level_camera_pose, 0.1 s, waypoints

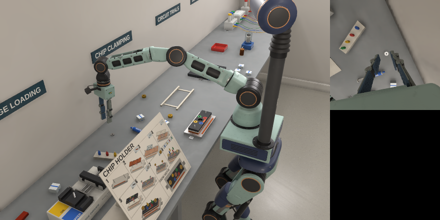R -334 885 1311, -6 100 -7, -73 0 69, 38. Base. Camera 1011, -2 55 84, 100 4 0
R417721578494600493427500569038 B500500500

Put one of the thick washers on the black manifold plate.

R417728578494600493426500568038
